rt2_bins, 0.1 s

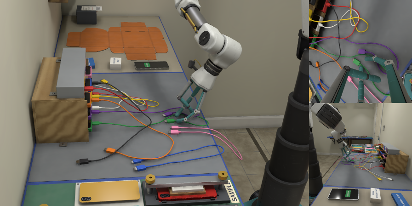R 404 -206 869, 45 -21 -87, -79 36 -50, 51, tips 0 53 154, 20 11 201, -15 12 201. Base. Camera 1068 763 1596, -44 -74 -50, -87 48 5

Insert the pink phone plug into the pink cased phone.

0 128 133 131 125 126 126 192 128 128 128 128 128 128 128 128 128 128 128 128
